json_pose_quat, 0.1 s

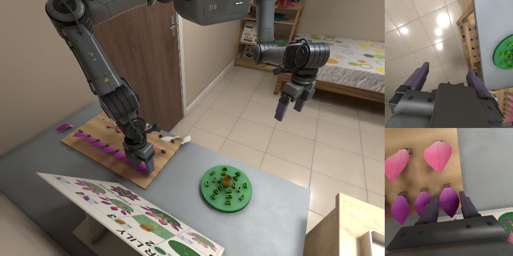R 342 -530 850, 0 0 -100, 87 50 0, 50. L 500 -4 990, 0 0 -100, 0 -100 0, 94. Base. Camera 800 -583 1421, -64 37 -67, 51 86 -2
{"right": {"position": [0.342, -0.530, 0.850], "rotation": [0.001, 0.502, 0.865, 0.001], "gripper": 0.050}, "left": {"position": [0.500, -0.004, 0.990], "rotation": [0.000, 1.000, 0.000, 0.000], "gripper": 0.094}, "base": [0.000, 0.000, 0.000]}

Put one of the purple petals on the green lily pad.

{"right": {"position": [0.342, -0.529, 0.850], "rotation": [0.002, 0.502, 0.865, 0.002], "gripper": 0.047}, "left": {"position": [0.501, -0.004, 0.991]}}
